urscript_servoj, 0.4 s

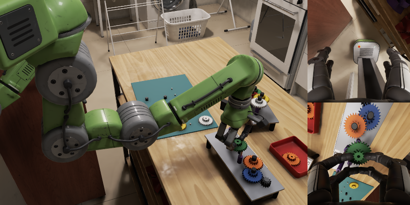R joints 46 -13 81 46 118 151 -89, 381 -502 119, 0 0 -100, -95 33 0, 21, tips 18 -18 130, 18 19 130, -18 6 129, -18 -5 129. L joints -12 -48 84 83 105 165 -153, 363 138 106, 0 0 -100, 0 -100 0, 126, tips 18 74 147, 18 -74 147, -18 -74 147, -18 74 147. Torso joints 747. Base. Camera -285 -589 762, 70 37 -61, 44 -90 -4
servoj([0.7952, -0.2226, 1.4104, 0.8040, 2.0556, 2.6307, -1.5510]) # right
rq_move(213) # right
set_thumb([0.018, -0.018, 0.130]) # right
set_index([0.018, 0.019, 0.130]) # right
set_middle([-0.018, 0.006, 0.129]) # right
set_ring([-0.018, -0.005, 0.129]) # right
servoj([-0.2055, -0.8413, 1.4621, 1.4433, 1.8288, 2.8795, -2.6782]) # left
rq_move(0) # left
set_thumb([0.018, 0.074, 0.147]) # left
set_index([0.018, -0.074, 0.147]) # left
set_middle([-0.018, -0.074, 0.147]) # left
set_ring([-0.018, 0.074, 0.147]) # left
set_torso([0.747])
set_base([0.000, 0.000, 0.0000])

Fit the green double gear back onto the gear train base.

servoj([0.8112, -0.1938, 1.3742, 0.8054, 2.0600, 2.6151, -1.5209]) # right
rq_move(243) # right
set_thumb([0.018, -0.010, 0.126]) # right
set_index([0.018, 0.005, 0.124]) # right
set_middle([-0.018, -0.004, 0.123]) # right
set_ring([-0.018, 0.005, 0.123]) # right
set_base([0.000, 0.000, 0.0001])
